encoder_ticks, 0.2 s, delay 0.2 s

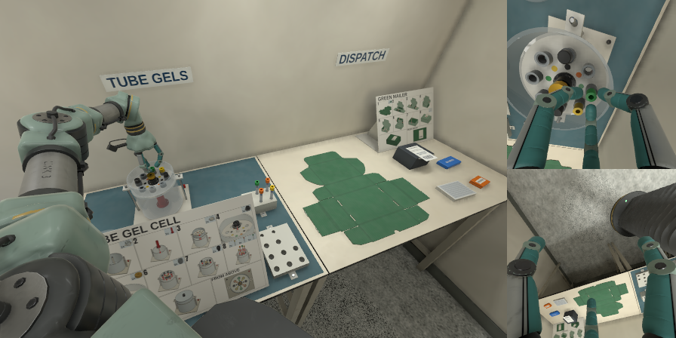R joints 6 115 19 106 -106 133 65, 308 -460 1345, 0 0 -100, 0 100 0, 142, tips 0 -82 147, 71 41 147, -71 41 147. L joints 96 72 -115 45 -102 92 40, 406 714 1039, 0 0 -100, -12 99 0, 25, tips 0 20 147, 19 -12 147, -16 -10 147. Torso joints 505. Base. Head 33 40. Camera 96 46 1549, 64 41 -65, 54 -84 0
2112,3358,2268,3255,836,3557,2786,142,0,-82,147,71,41,147,-71,41,147,3136,2871,741,2564,883,3100,2504,25,0,20,147,19,-12,147,-16,-10,147,505,0,0,2048,2421,2505

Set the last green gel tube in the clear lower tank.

2113,3358,2267,3255,836,3557,2786,142,0,-82,147,71,41,147,-71,41,147,3235,2880,726,2647,801,3179,2486,23,0,19,147,17,-10,146,-16,-10,147,505,0,0,2048,2420,2505
